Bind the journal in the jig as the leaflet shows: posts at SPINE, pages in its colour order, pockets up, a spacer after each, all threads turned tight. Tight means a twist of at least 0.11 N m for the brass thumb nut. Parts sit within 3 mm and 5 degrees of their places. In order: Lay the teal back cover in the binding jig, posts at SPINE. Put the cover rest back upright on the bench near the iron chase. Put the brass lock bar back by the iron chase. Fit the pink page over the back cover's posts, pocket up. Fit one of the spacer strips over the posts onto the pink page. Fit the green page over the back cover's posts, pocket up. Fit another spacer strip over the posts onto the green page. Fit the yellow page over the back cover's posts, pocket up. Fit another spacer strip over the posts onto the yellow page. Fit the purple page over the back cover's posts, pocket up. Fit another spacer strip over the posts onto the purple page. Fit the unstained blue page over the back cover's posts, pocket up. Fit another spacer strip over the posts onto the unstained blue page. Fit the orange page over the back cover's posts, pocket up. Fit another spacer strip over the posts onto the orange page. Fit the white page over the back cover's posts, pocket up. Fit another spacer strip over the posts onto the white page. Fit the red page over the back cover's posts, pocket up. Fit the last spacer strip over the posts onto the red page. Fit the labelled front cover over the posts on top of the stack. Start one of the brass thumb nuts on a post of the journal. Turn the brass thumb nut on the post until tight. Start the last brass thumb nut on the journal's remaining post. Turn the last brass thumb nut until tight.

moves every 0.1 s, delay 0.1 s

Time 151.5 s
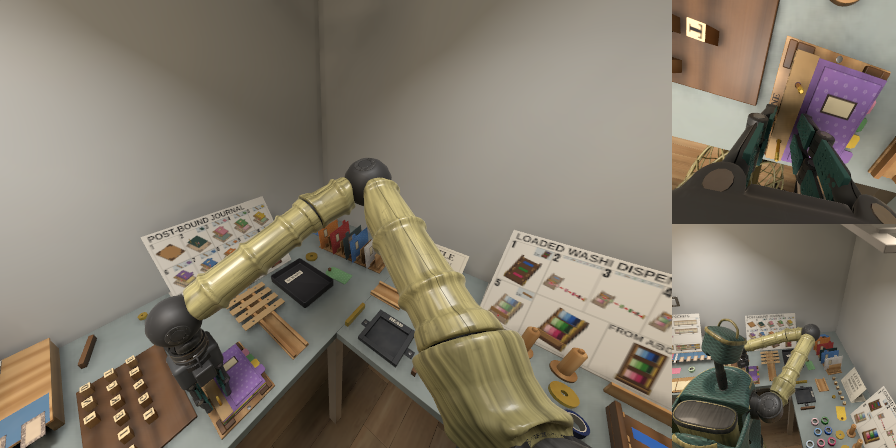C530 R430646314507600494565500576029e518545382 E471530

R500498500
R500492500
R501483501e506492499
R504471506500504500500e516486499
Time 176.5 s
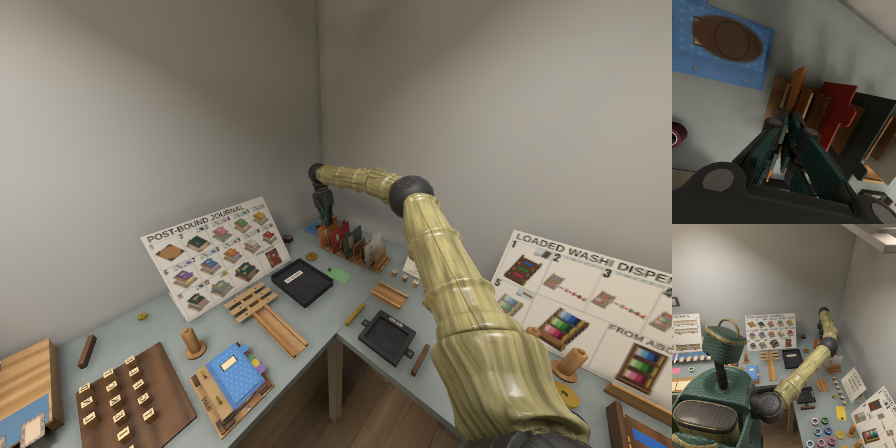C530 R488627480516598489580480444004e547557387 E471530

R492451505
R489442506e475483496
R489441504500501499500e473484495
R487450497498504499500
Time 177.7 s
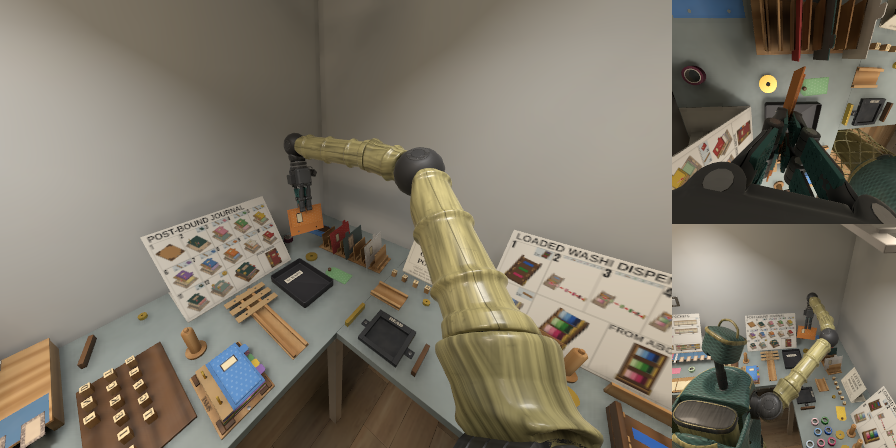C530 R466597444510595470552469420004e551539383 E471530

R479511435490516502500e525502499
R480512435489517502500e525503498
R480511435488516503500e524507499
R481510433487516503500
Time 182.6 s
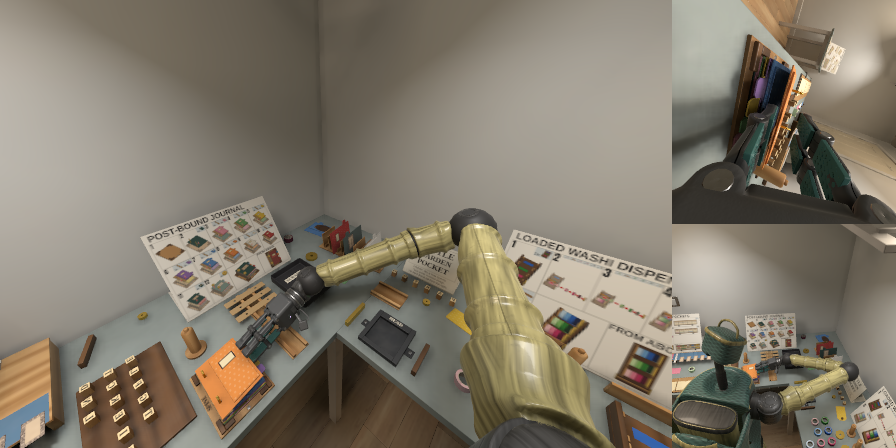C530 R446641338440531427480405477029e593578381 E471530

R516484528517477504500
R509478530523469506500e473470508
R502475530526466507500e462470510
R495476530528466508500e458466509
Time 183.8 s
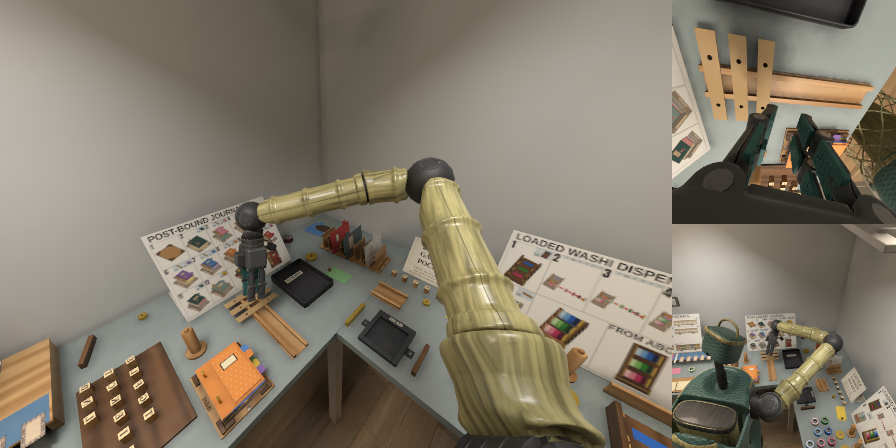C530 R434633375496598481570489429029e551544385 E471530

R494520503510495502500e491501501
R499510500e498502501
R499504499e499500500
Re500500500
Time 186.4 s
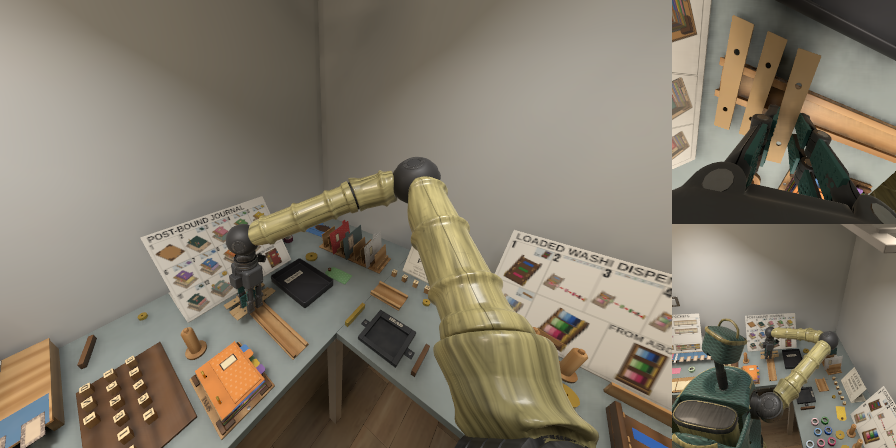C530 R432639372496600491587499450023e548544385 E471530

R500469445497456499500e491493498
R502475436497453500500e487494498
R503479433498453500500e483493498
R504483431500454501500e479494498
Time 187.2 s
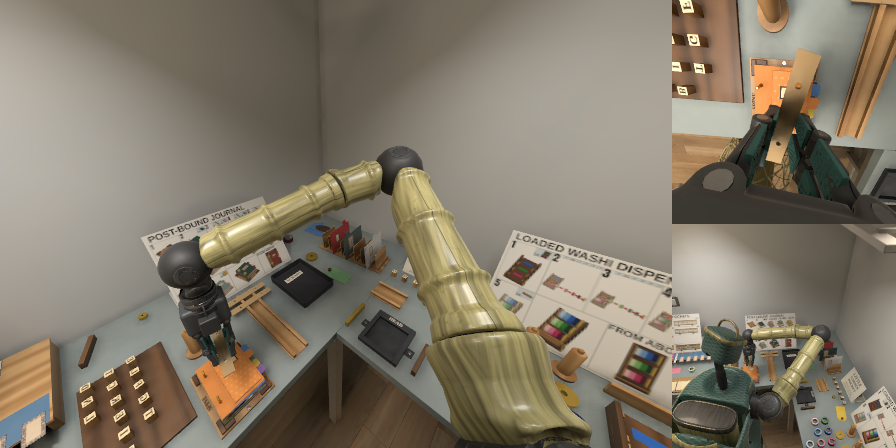C530 R434626322506600494573500569023e533539383 E471530

R501519490500489500500
R500512498499496500500
hold
hold
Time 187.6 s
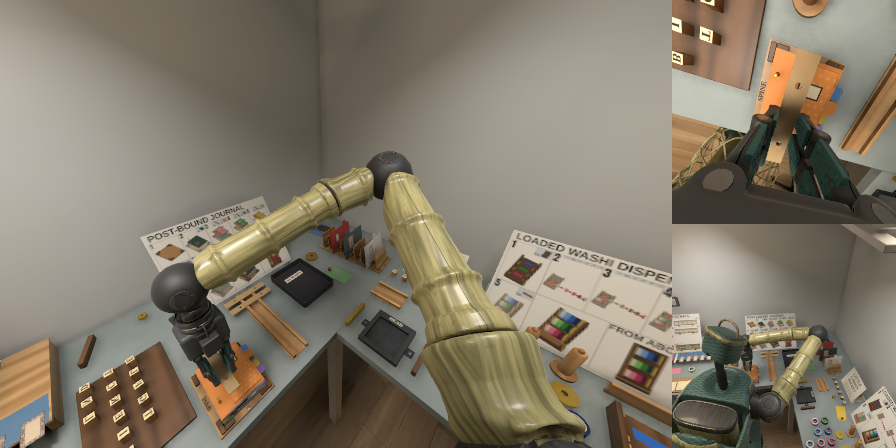C530 R435631320507600494565500576023e530542383 E471530

R494502493
R489506487
R488511486e478505498
R490515489e482510500
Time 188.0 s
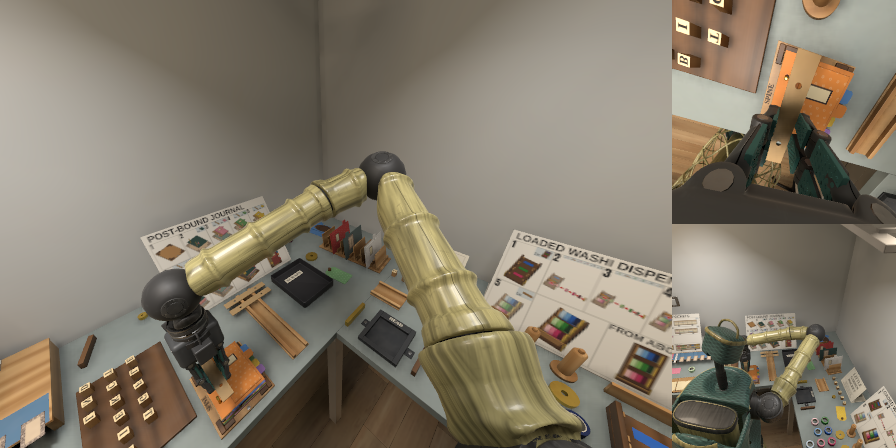C530 R431634316507600494565500576023e524543383 E471530

R495517494
R499516498
R500516500
R500516500
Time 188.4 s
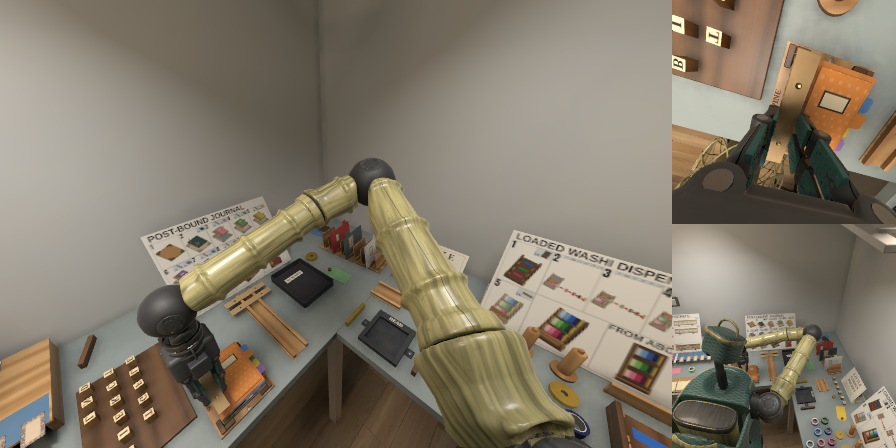C530 R430641314507600494565500576023e520546383 E471530

R500511500e498508502
hold
hold
hold
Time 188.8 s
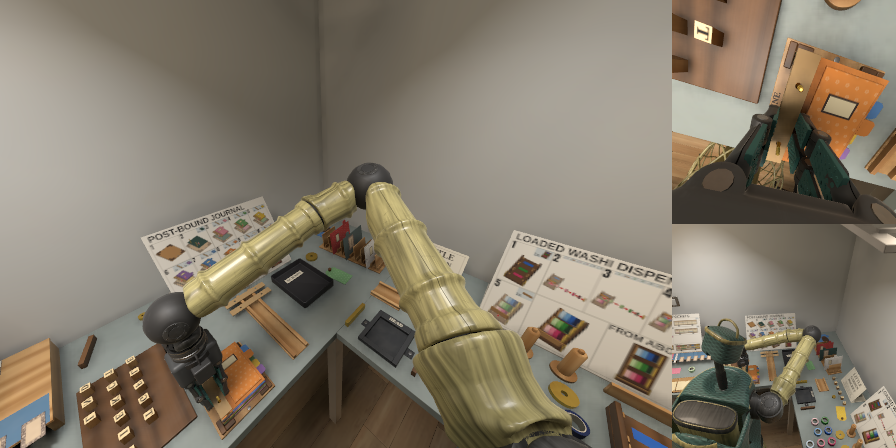C530 R430644314507600494565500576023e519549383 E471530

R500500500500500500510
R500500500500500500505
hold
hold
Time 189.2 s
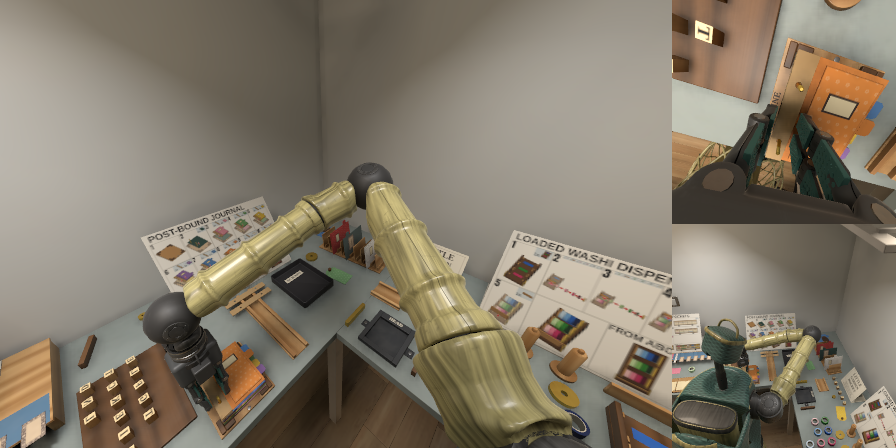C530 R430644314506600494565500576028e520549383 E471530

R500499499
R500492499
R501483501500501500500
R505474508500504499500e515486499
R511469517501508499500e527484500
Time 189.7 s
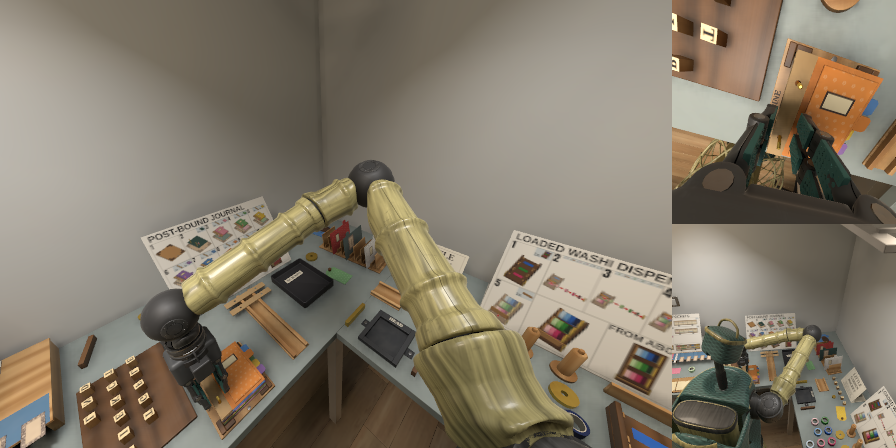C530 R430639315507600494566500575028e523545383 E471530

R522473532501512499500e543487501
R532480545501514498500e556490502
R537486552501515498500e562497502
R538490554501514498500e562501500
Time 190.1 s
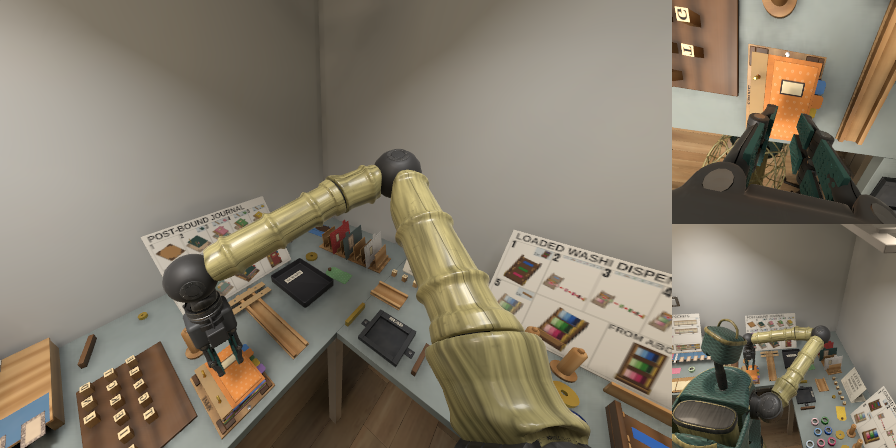C530 R441628330507600494579498562028e545540384 E471530

R539493555501514498500e561503497
R540494555501514498500e558503494
R540494554502513498500e553504492
R539493554502513497500e549506491
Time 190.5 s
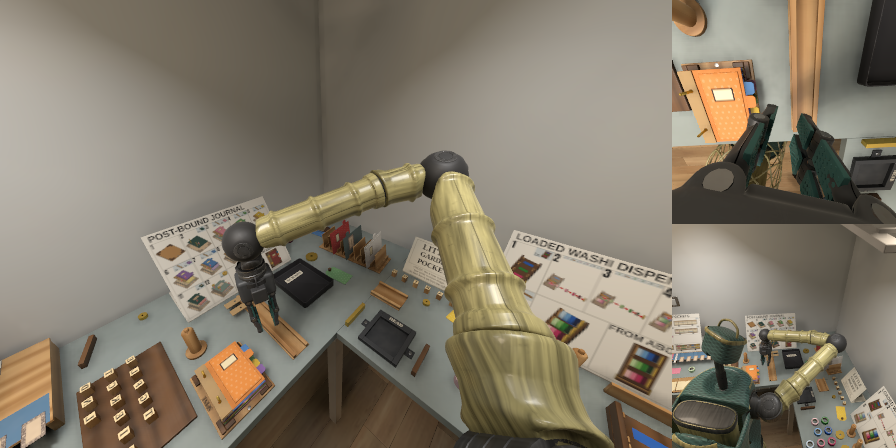C530 R458625353508599493590496544028e571542381 E471530

R539492554502513497500e546506490
R540492554501514497500e543507489
R541492554501514497500e539505488
R540492554502514497500e535505488
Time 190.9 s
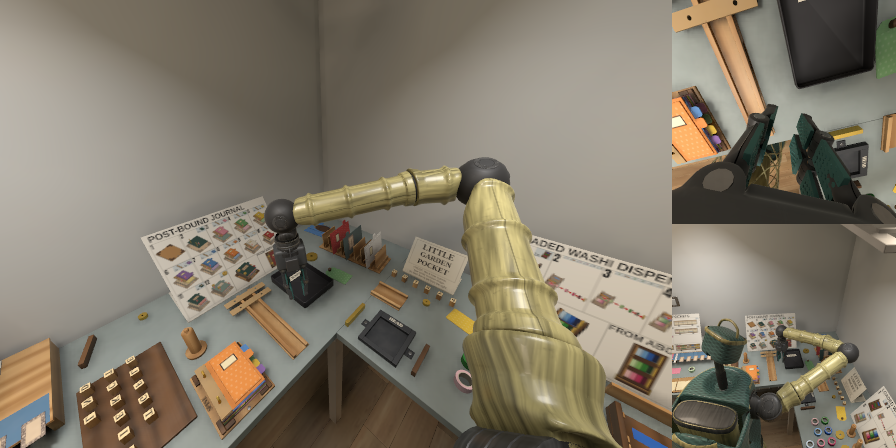C530 R475622376510599492597493525028e590546377 E471530

R540490553502514497500e531504488
R540489552502514497500e527504489
R541489553502514497500e525504489
R541488552502514497500e521503490
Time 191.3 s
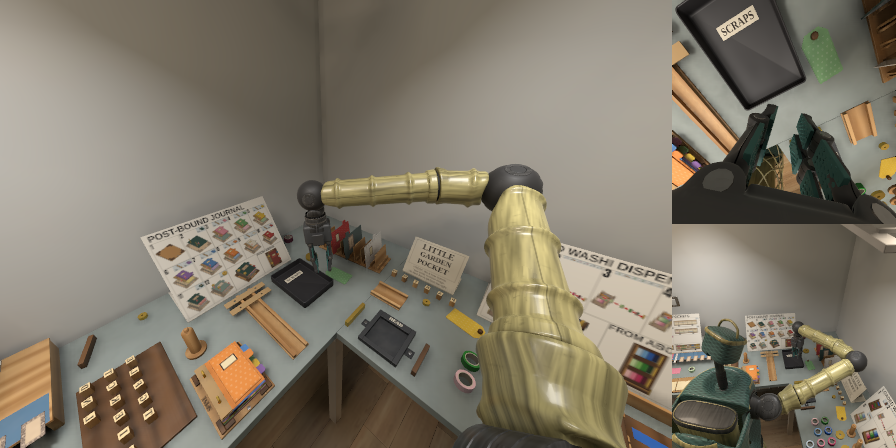C530 R492618399511599492599489504028e603548372 E471530

R542487552502515497500e516503492
R541487551502516496500e512502494
R541487551502517496500e509500495
R542487551503517496500e506499496
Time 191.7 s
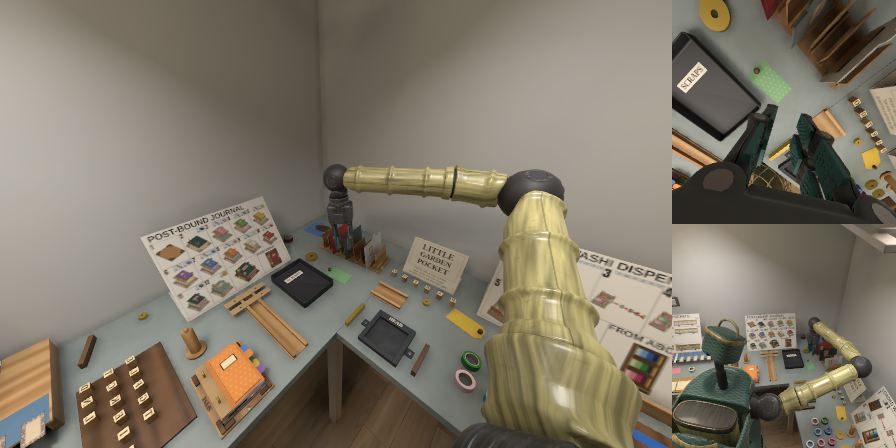C530 R510612421513599490597486481028e609549369 E471530

R544488551503518496500e504499497
R543492548503519496500e501499499
R537503537502519496500e501502500
R528512526502516496500e501506501
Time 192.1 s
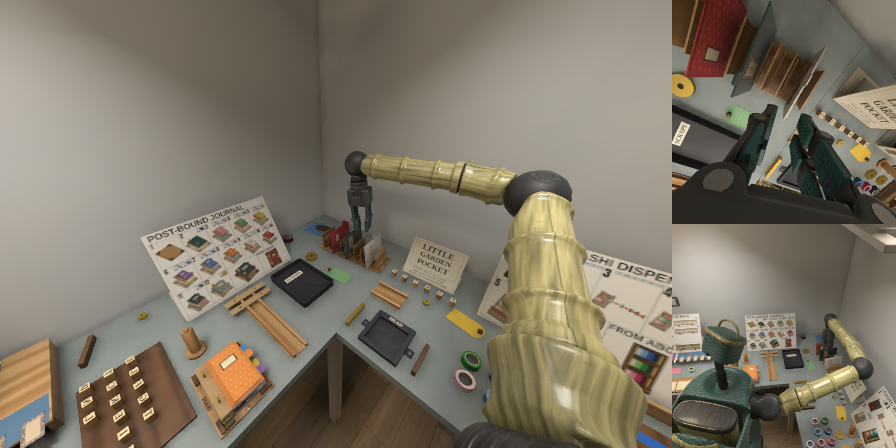C530 R529608442514598489587482455028e610549368 E471530

R517517513502510497500
R507517503502504498500
R501511499501501499500
hold
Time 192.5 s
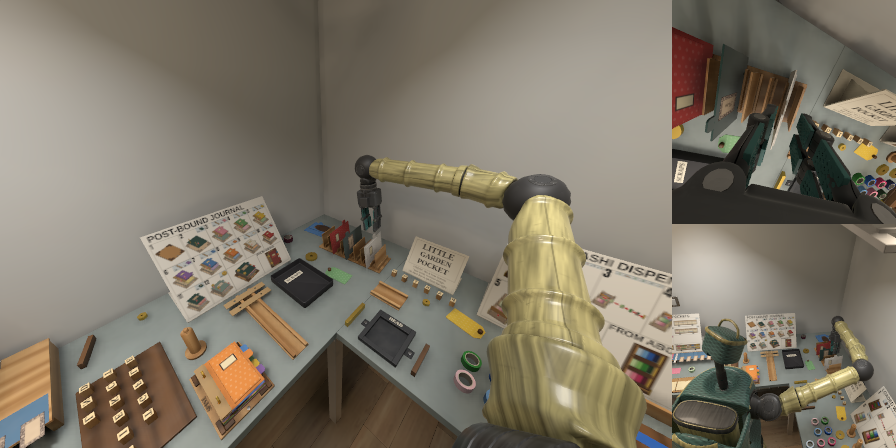C530 R536615447516598489580480444028e611552368 E471530

hold
hold
R500505499500500500488
R501513498
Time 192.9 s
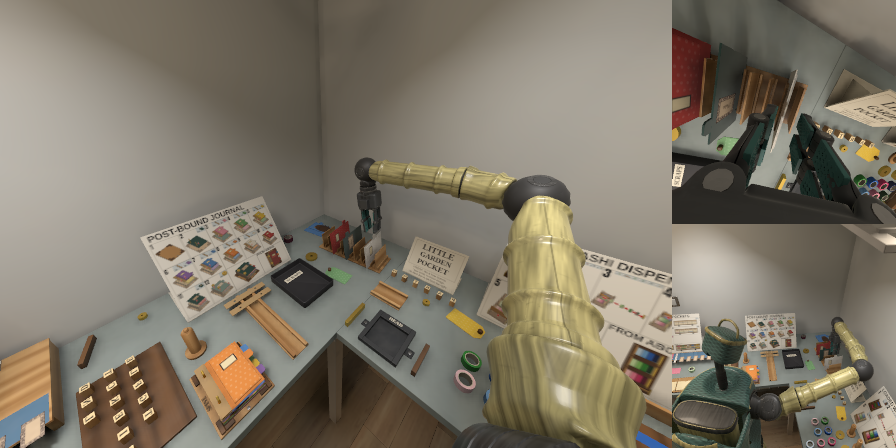C530 R535616447516598489580480444026e611552368 E471530

R503523498
R504528497
R504524497500500499500
R502516498
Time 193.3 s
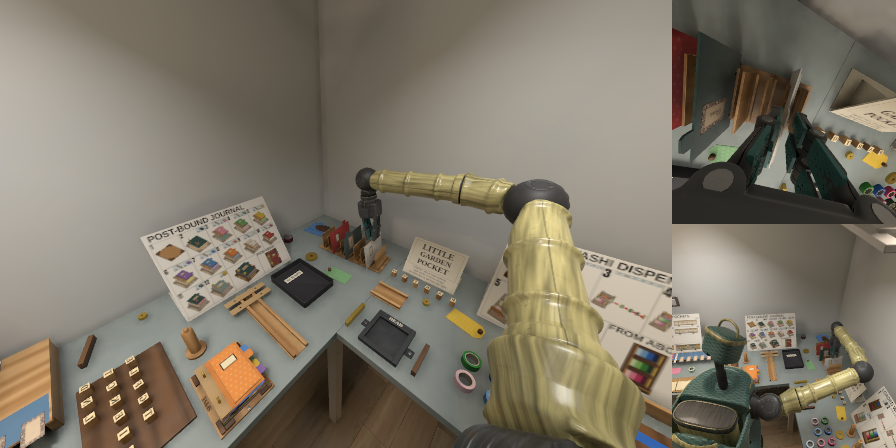C530 R537627446517598488580480444016e612554368 E471530

R500508498e502506500
hold
hold
hold
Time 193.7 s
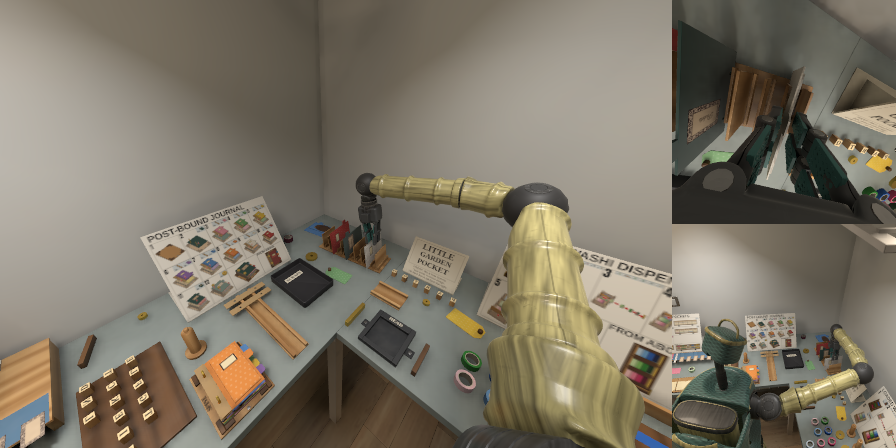C530 R537629445517598489580480444016e613556368 E471530

hold
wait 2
R499498500
hold
hold
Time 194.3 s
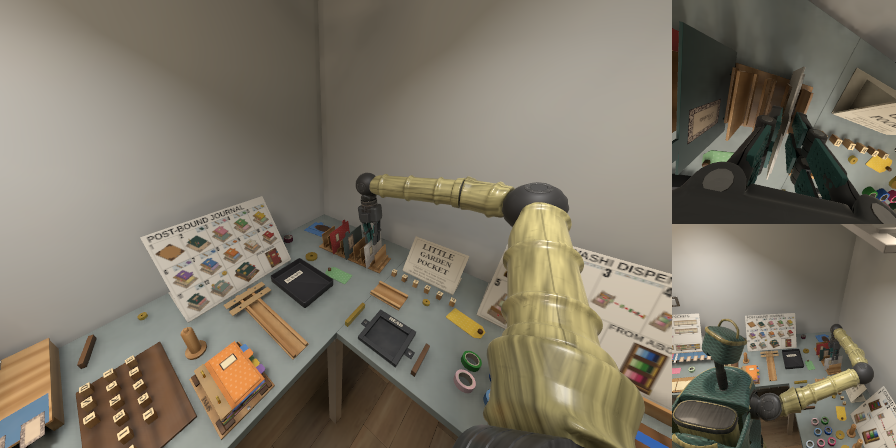C530 R537629445517598489580480444016e613556368 E471530

hold
R500500499500500500483
hold
hold
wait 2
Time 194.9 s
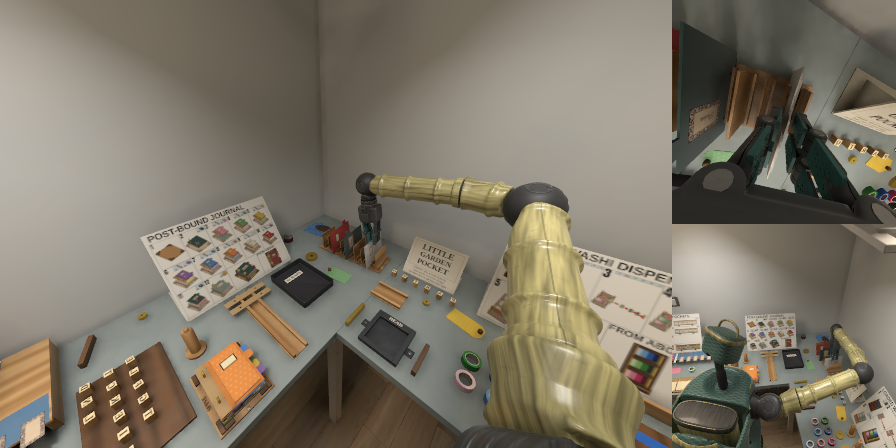C530 R537629445517598489580480444014e613556368 E471530

hold
hold
hold
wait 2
R498491501
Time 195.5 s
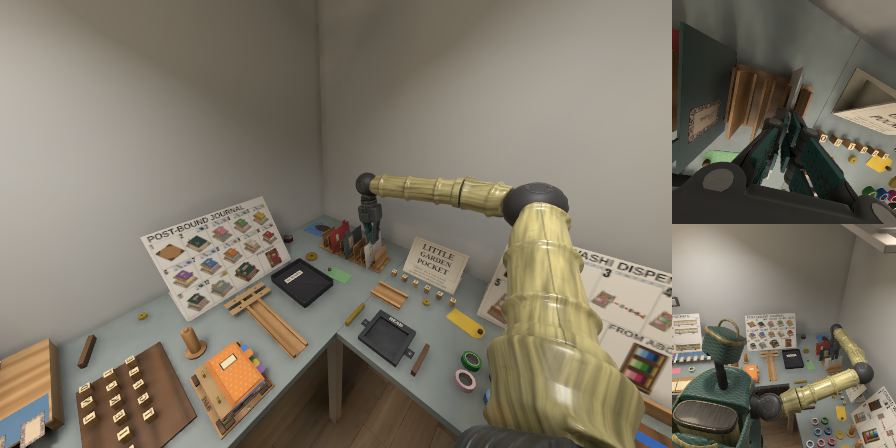C530 R537629445517598489580480444004e613556368 E471530

R496480502
R493463503
R491449505e492485501
R489441506
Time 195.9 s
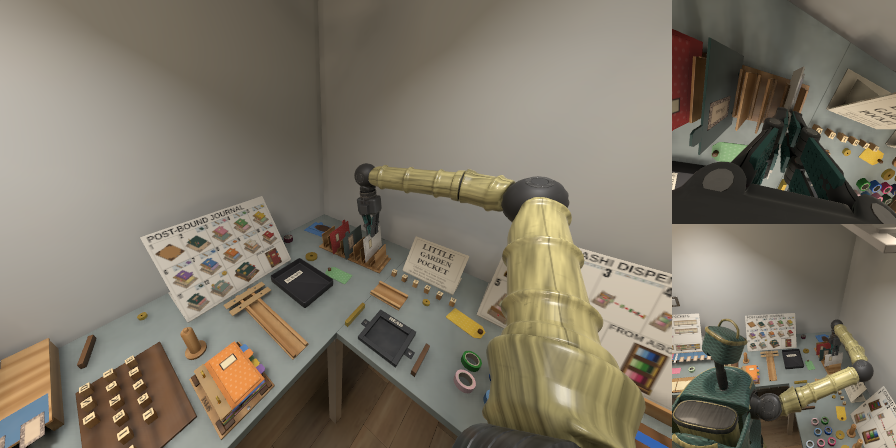C530 R535615447517598488580480444004e610551368 E471530

R488443505500501500500
R486453498498505499500
R481468488496510499500
R471486474495515499500e486482501
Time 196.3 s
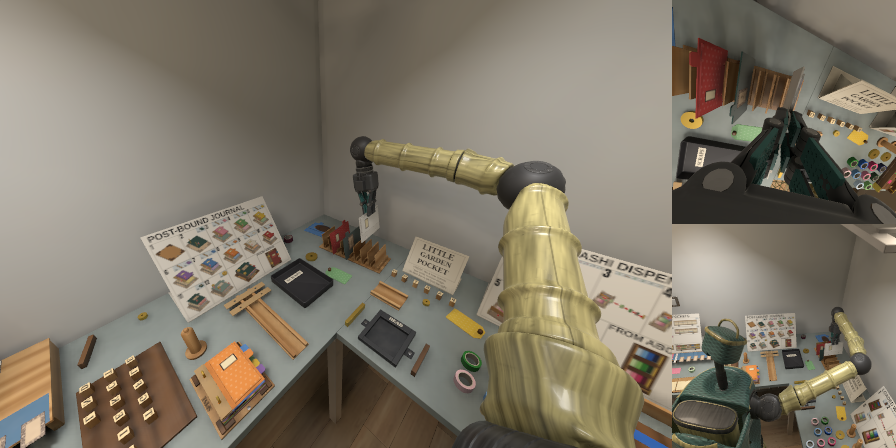C530 R529595446516598485576478438004e604542369 E471530

R462500461495519499500
R458508451494521499500
R457512447493521500500
R457514447492519502500e498502502
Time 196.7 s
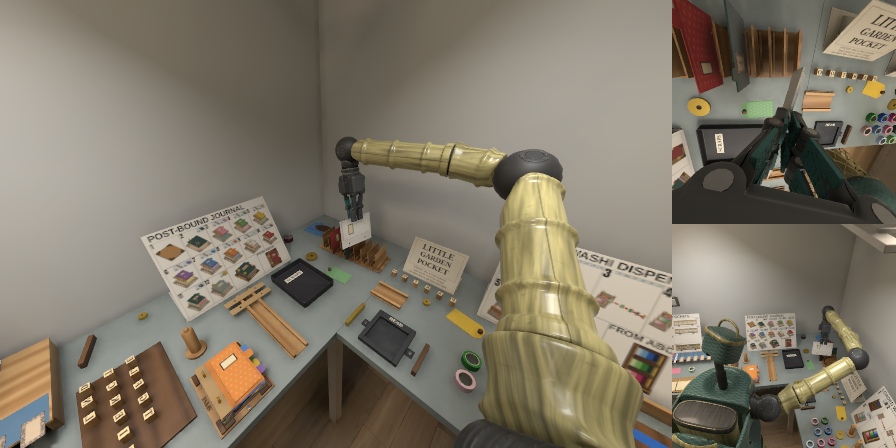C530 R512597427512596473554471421004e601537369 E471530

R457515446491519502500e499506503
R458514445490519503500e498505503
R458513445489518503500e497504503
R458512445488518504500e497506504
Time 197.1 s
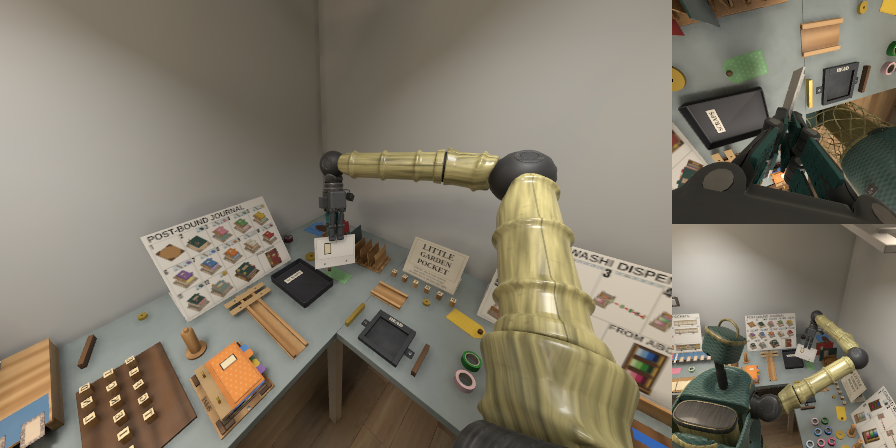C530 R494603404501591460532461414004e599539370 E471530

R457512444487518504500e497507504
R458510444486518504500e497508504
R458509444484518504500e497510505
R458509444482518505500e497512506
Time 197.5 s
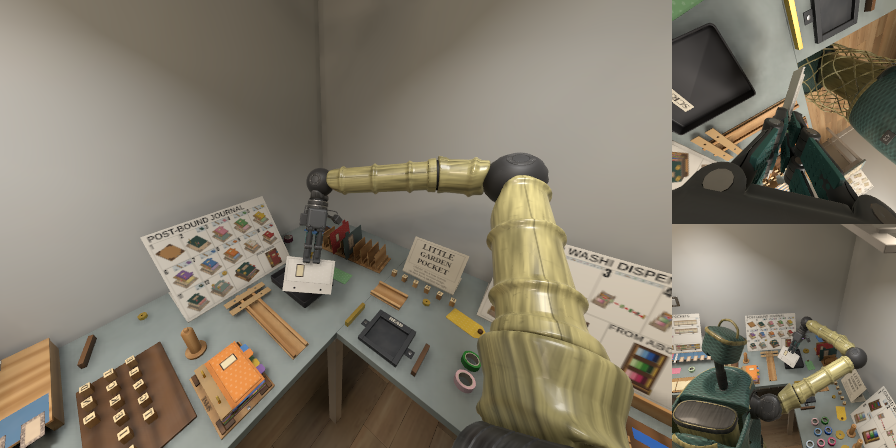C530 R476608380485582444512446417004e597541372 E471530

R459509444481518505500e497513506
R459508444480519504500e497515506
R459507443478519504500e495521508
R458509443476520503500e495527510
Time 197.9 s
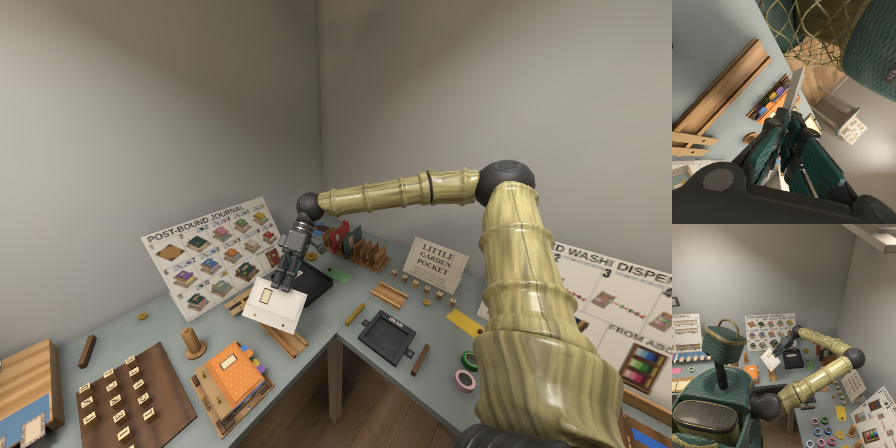C530 R458612356465563430494424435004e594547376 E471530

R460512446474521503500e495531510
R467520455474521502500
R475526466476520501500
R486526481484514501500
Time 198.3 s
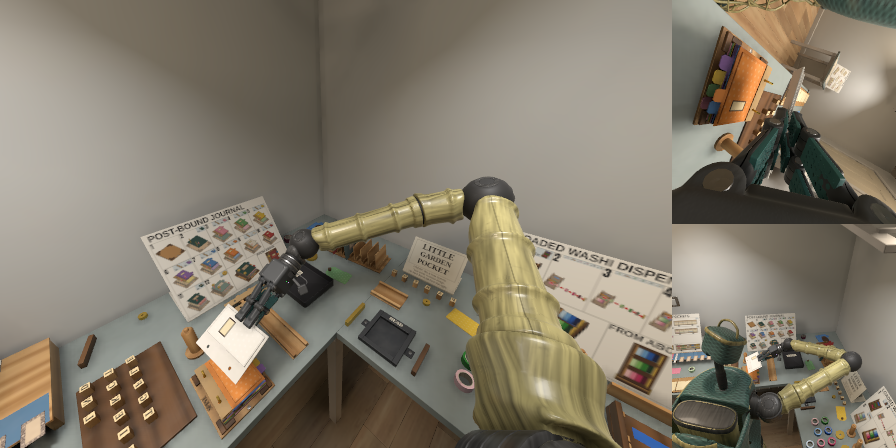C530 R444619336443536426481407470004e591560380 E471530

R496522493
R500512499499502501500
R500504499500501500500
hold
